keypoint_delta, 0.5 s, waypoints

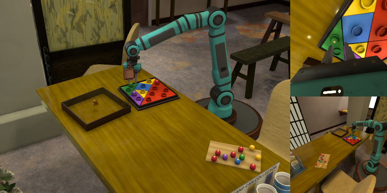R -87 965 1820, -1 100 0, 98 1 -17, 35. Base. Camera 1041, 0 51 86, 100 0 0

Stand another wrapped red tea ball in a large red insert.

R610499338500500496501500502 B500500500
